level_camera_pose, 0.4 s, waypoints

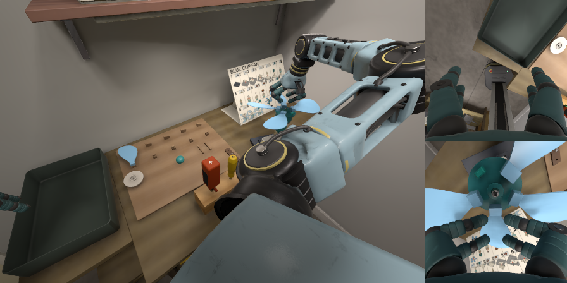R 294 373 611, -3 98 19, -100 -3 1, 21, tips 19 -19 108, 19 18 108, -19 18 108, -19 -18 109. L -427 325 91, 0 100 0, 47 0 88, 112, tips 19 66 131, 19 -66 131, -19 -66 131, -19 66 131. Base. Head -62 45. Camera 1403, 0 71 71, 100 0 0
R573593403497598519400497501021t500500500i500500500m500500500r500500500 L393581273500600500547500588112t500500500i500500500m500500500r500500500 B500500500 E500500

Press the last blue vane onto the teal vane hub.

R573591403497598519400497501021m500501501
